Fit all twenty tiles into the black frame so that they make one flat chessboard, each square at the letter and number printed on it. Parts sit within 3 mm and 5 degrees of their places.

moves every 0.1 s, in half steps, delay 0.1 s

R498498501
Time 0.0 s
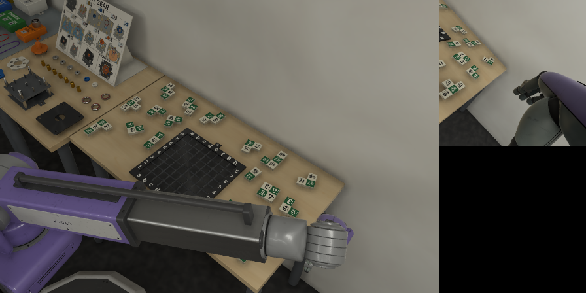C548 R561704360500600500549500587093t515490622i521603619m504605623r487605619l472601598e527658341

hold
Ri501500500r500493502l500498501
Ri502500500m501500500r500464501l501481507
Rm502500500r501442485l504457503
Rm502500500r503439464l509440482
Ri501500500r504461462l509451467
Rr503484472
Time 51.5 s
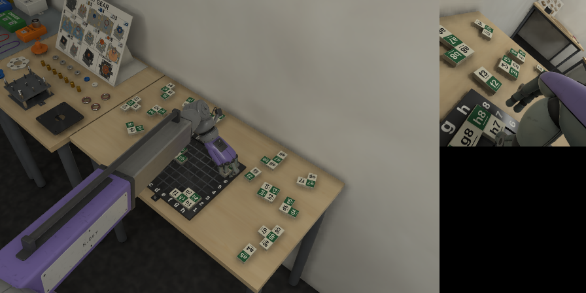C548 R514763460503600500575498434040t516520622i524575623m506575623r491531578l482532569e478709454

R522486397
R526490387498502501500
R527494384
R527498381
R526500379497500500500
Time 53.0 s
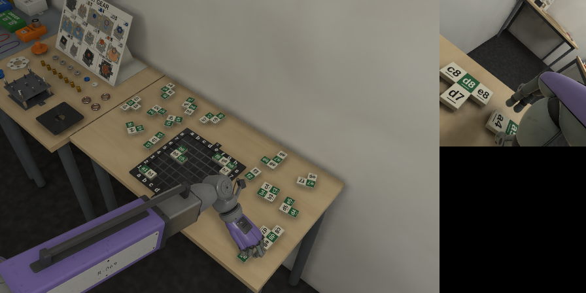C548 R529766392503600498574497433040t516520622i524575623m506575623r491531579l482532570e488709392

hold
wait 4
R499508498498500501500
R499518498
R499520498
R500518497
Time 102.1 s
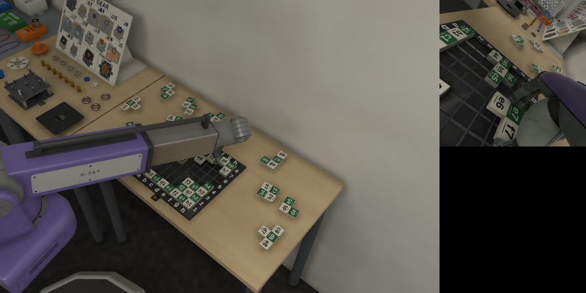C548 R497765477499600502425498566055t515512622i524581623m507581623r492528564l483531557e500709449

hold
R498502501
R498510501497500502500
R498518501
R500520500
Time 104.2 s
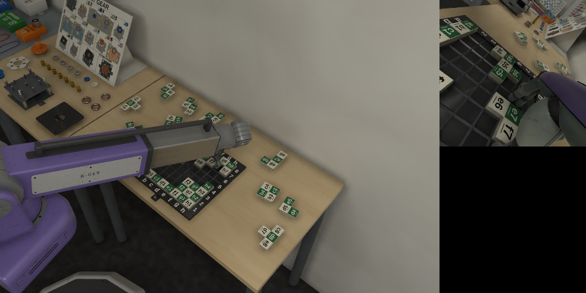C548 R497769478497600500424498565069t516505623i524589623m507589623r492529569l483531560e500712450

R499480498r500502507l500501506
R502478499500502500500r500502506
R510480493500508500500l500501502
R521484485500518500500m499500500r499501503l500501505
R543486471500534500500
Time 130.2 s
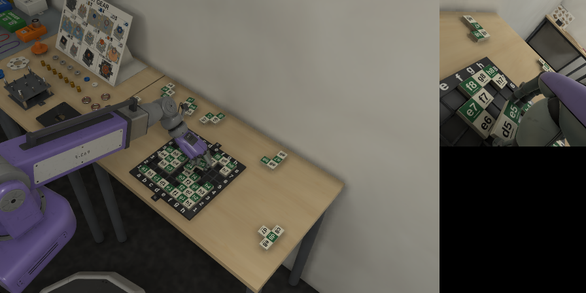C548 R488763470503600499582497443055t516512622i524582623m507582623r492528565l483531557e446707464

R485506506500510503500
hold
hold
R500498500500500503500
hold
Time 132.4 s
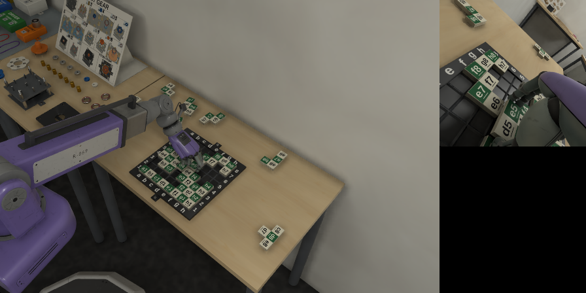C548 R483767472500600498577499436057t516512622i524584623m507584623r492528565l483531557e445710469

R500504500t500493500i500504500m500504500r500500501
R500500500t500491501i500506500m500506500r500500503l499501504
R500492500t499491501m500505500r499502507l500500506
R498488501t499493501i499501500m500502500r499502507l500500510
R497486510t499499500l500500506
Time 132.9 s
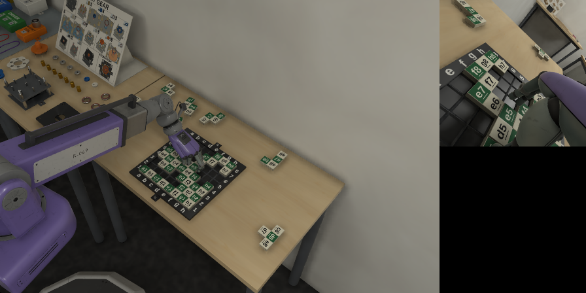C548 R483766472500600498577498436073t515503622i524590623m507590623r492529571l482531563e445709469

R498486524500498500500t500502499r500501503
R497486554502496499500t500503499r500501503l500501502
R495488581502494499500r500501503l500501502
R493488602500492500500t500501500r500501503l500501502
R491490613500490500500l500500504
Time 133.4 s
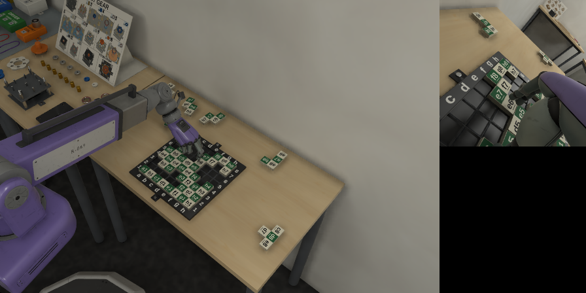C548 R482763486501600498579498439070t515505622i523589623m507590623r492531576l482532567e444707478

R492494618502490499500
R492496618503490500500
R490498619503490500500
R490502619503490500500
R491506620503492500500
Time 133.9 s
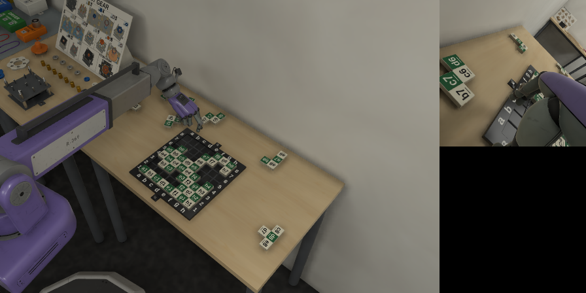C548 R479762518501600498584498446069t515506622i523589623m507590623r492531578l482532570e443707505

R492508615503492500500
R492510605502492499500
R494512586502492499500
R495512561503494500500
R498508534503496500500
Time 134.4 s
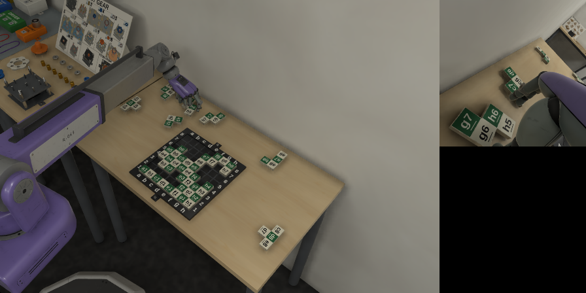C548 R477766547502600498588498452069t515506622i523589623m507590623r492531578l482532570e441711534

R499504513
hold
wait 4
R500496497
hold
hold
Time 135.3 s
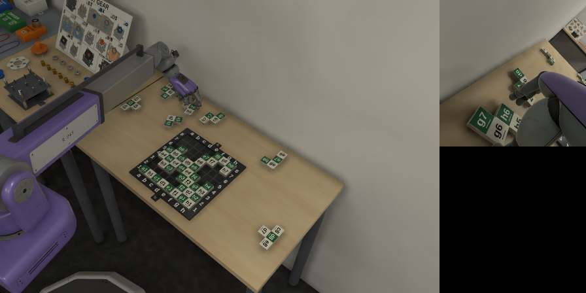C548 R477766549502600499588498453069t515506622i523589623m507590623r492531578l482532570e441711536

hold
R501506494
R500514493
R500518493
R499516496
R500512497
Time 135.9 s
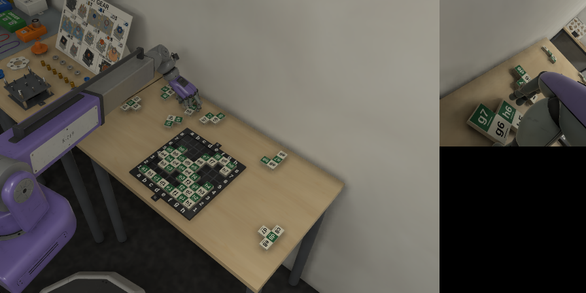C548 R477770548502600499588498453069t515506622i523589623m507590623r492531578l482532570e441714535

R502506499
R502502499
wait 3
Rt500502500i500498500m500497499
Rt500504500i500497500m500495499
Ri500496500
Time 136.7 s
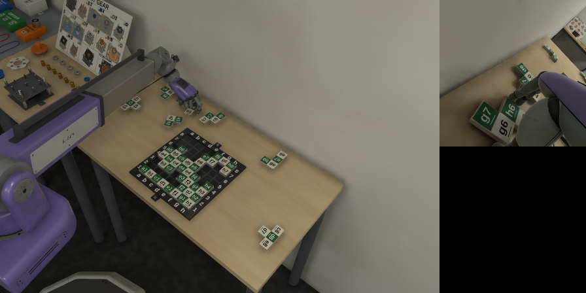C548 R477772548502600499588498453068t515506622i523589623m507589623r492531578l482532570e441716535

Rt500504500i500495500m500495500
Ri500494500m500495500
Ri500494500m500495500
Rt500498500i500495500m500499500
Rt500503500i500499500
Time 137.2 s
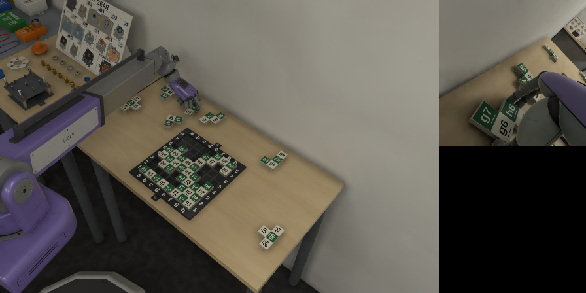C548 R477771548502600499588498453058t515510622i523582623m507582622r492531578l482532570e441716535

Rt500509499i500498500m499497500r500499497l501500498
Rt501514499i500496500m499494500r500499496l502499496
R500494497t501511499i500494500r500499496
R500486497t500512499i499491500m500491499r500499496l502499496
R499478498r500499496l501499496
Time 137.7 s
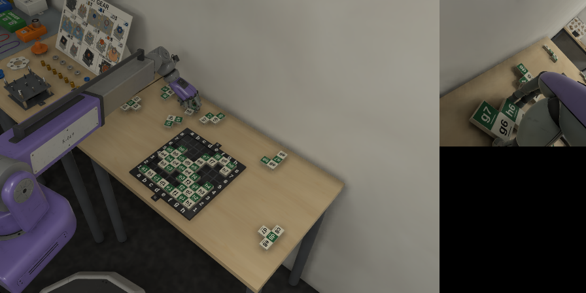C548 R477770548502600499588498453055t515511622i524581623m506582623r492530574l483531566e441715535

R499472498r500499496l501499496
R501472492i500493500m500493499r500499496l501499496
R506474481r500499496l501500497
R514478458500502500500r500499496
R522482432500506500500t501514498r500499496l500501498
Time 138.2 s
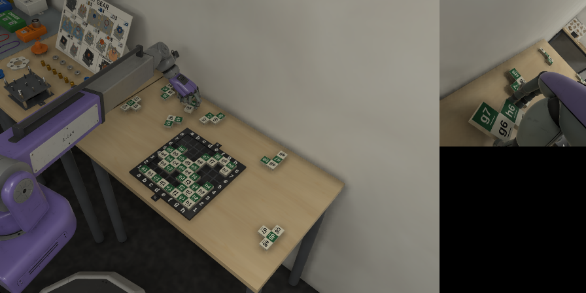C548 R478765545502600499588498453055t515511622i524581623m506581623r492529569l484530560e441710534

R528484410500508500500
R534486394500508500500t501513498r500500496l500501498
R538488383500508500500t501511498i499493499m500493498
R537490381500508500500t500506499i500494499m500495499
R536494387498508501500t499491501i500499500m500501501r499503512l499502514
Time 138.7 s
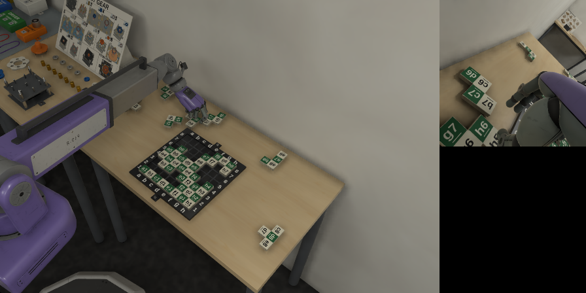C548 R486761520502600500585499447034t516524620i523573623m506573622r492528565l483531557e448707512

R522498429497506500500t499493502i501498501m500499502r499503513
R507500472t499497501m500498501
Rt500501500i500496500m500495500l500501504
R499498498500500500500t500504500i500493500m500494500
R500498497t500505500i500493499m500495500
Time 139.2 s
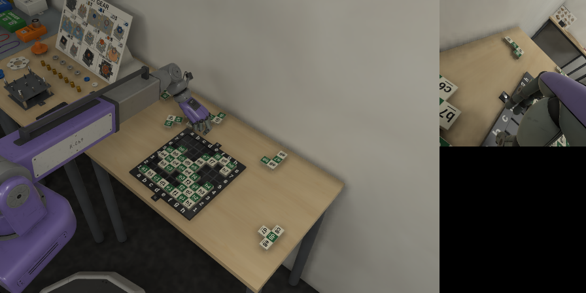C548 R490761507502600499583498444034t515520622i524569623m506570623r491531579l482532570e451706499

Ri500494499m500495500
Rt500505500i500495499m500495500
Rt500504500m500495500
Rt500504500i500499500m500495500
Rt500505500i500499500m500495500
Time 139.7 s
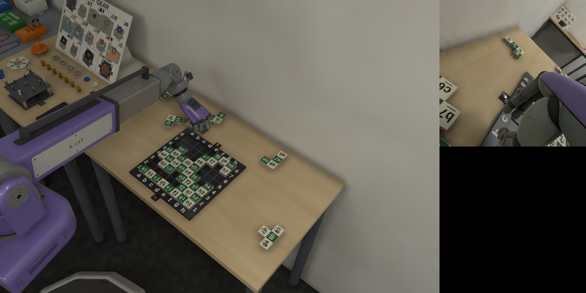C548 R490761507501600499583498444019t515527622i524560622m506562623r491531579l482532570e451706499

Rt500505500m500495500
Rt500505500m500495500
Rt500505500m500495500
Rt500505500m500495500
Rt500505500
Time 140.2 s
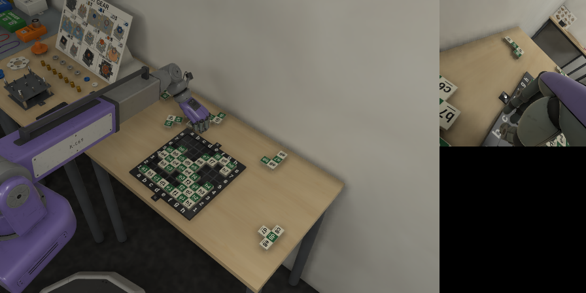C548 R490761507501600499583498444007t515535622i524560622m506553623r491531579l482532570e451706499

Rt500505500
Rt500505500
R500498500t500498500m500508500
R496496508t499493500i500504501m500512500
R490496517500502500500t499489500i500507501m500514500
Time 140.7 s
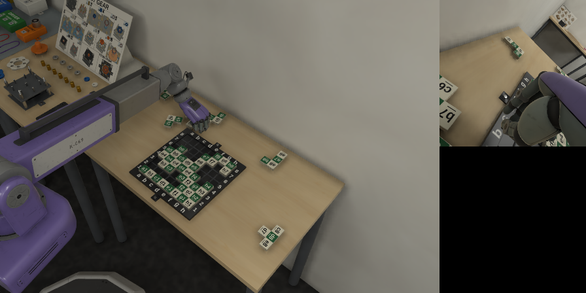C548 R490761508502600499583498444007t515537622i524560622m506558623r491531579l482532570e451706500

R479500535500506500500t500488500i500510501m500513500
R470506554499508498500t500488500i500511500m500512500
R466514562499510498500t500491500
R471522558500510500500
R478520541500506500500
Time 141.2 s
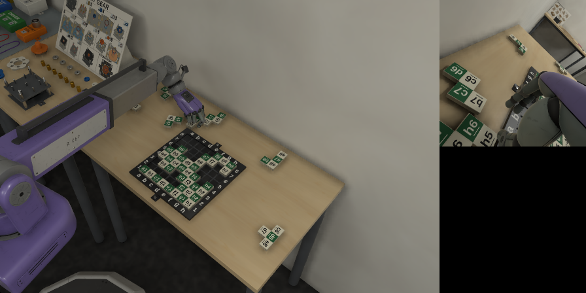C548 R483764521502600498579497438037t515522622i524574623m506574623r491531579l482532570e447709514

R484516526
R493506510
hold
hold
R500498497
R500500497500502500500
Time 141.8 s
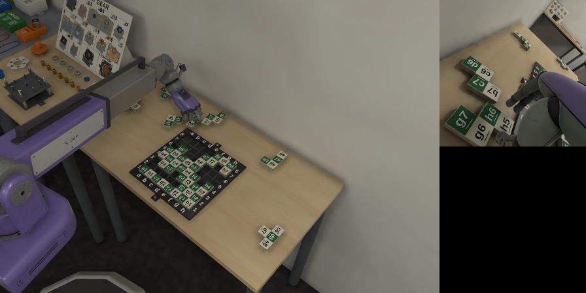C548 R481766525502600498578497438038t515521622i524574623m506574623r491531579l482532570e445711518

R499506496
R501514494
R501518494
R500518497
R500514497
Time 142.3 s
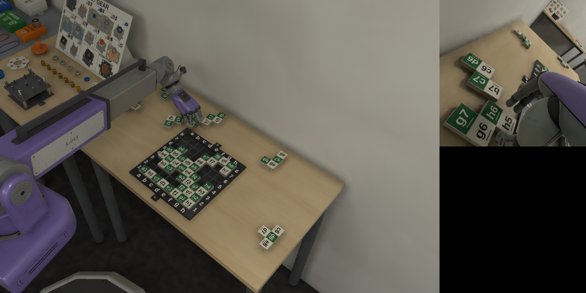C548 R481769524503600498577497437038t515521622i524574623m506574623r491531579l482532570e445713518

R500510497
hold
hold
hold
Rt500504500i500497500m500496500
Rt500506500i500495500m500494500
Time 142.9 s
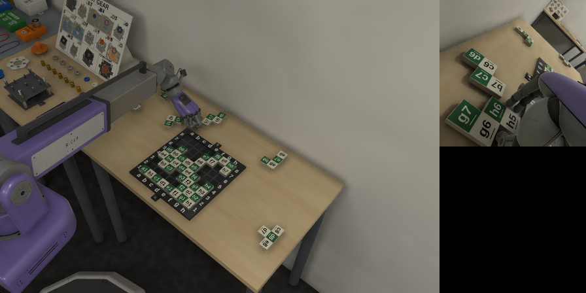C548 R481772524502600498577497437038t515521622i524574623m506574623r491531579l482532570e445716518

Ri500495500
Rt500505500i500495500m500494500
Rt500504500i500495500m500494500
Rt500499500i500495500m500499500
Rt501503499i500499500m500498499r500500499
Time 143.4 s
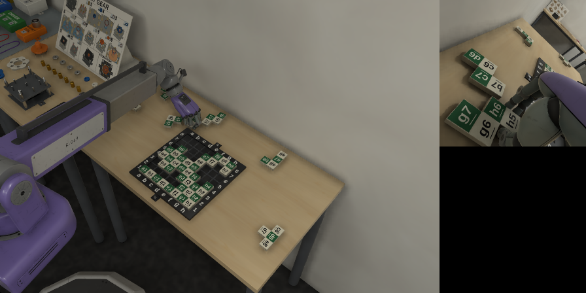C548 R481771524502600498577497437027t515525623i524567623m506567624r491531579l482532570e445716518

Rt501509497i499498499m500496498r500499497l501500498
Rt502514496i499496499m500494498r500499496l501499496
Rt501514496i499495499m500493498r500499496l502499496
R500494500i499494499r500499496l502499496
R502486499t501512497r500499496l502499496
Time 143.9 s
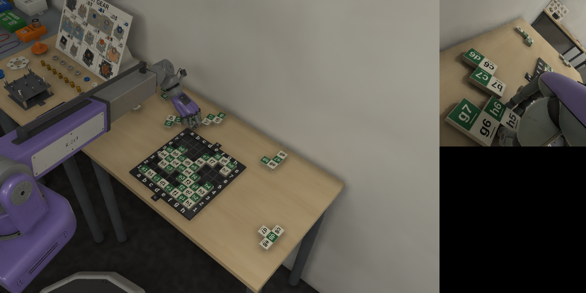C548 R481772524502600498577497437025t515527622i524567623m507567623r492530575l483531566e445716518

R500478497r500499496l501499496
R499472496r500499496l501499496
R501472492r500499496l500500497
R505474484r500499496l500500497
R513478463r500499496
